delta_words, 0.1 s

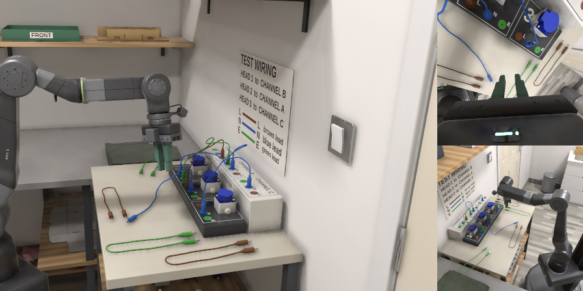R -133 473 1234, 13 98 -17, 78 -21 -59, 21. Base. Camera 636, 1 31 95, 100 -4 0

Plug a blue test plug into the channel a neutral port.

R left 47 down 32 away 11 tipnear 14 ccw 5 tipleft 14 B500500500
